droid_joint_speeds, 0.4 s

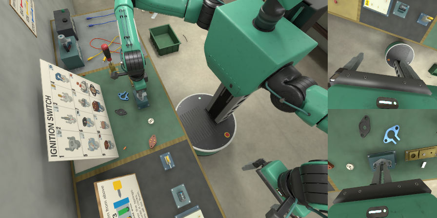R joints 97 41 -98 116 93 -84 82, 508 -145 82, 1 0 -100, -13 -99 -1, 7. L joints 9 105 13 126 116 -99 39, 372 422 255, 0 0 -100, 0 -100 0, 110. Torso joints 581. Base. Camera 631 279 765, -24 -37 -90, -87 49 3

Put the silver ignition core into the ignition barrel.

[-0.04, 0.00, -0.02, 0.00, -0.05, 0.03, 0.01, 0.95, 0.00, 0.00, 0.00, 0.00, 0.00, 0.00, 0.00, 0.00, 0.000, 0.000, 0.000, 0.000]
